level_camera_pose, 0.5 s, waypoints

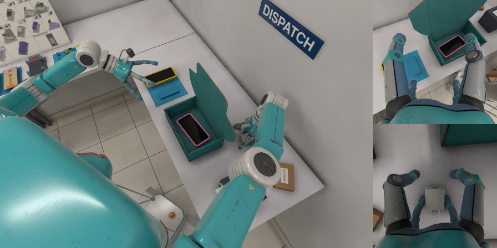R 187 768 376, -32 94 -13, 36 25 90, 67, tips 0 -45 123, 45 0 123, 0 35 124, -35 0 124. L -183 580 541, 77 64 -1, 45 -55 -71, 126, tips 0 73 123, 73 0 123, 0 -73 123, -73 0 123. Base. Camera 792, -5 86 51, 100 6 0
R547692344468594487536525590067t500500500i500500500m500500500r500500500 L454645385577564499545445429126t500500500i500500500m500500500r500500500 B500500500

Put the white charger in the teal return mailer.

R547690344467593487535525590052t500500499i499500500m500491499r510500499 L454645385576565499545446429126r501500500
